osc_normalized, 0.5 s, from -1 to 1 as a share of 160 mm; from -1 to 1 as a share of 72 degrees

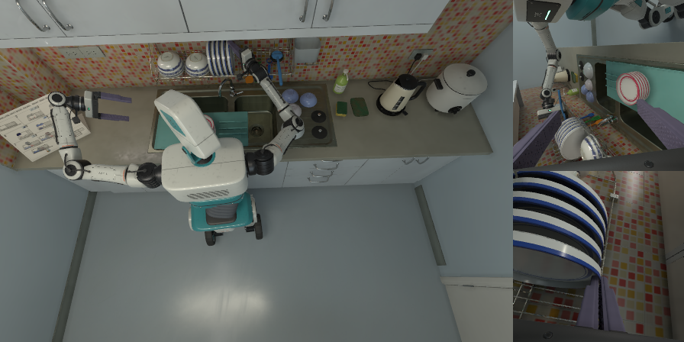R 738 -160 423, 87 50 5, -8 5 100, 3. L 402 362 398, 8 -86 -50, -5 50 -86, 128. Base. Camera -391 -174 1350, 39 -3 -92, -12 -99 -2

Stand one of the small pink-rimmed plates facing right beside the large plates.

[0.001, -0.001, -0.022, 0.000, 0.000, 0.000, 0.69, 0.000, 0.000, 0.000, 0.000, 0.000, 0.000, -1.00, 0.000, 0.000, 0.000]
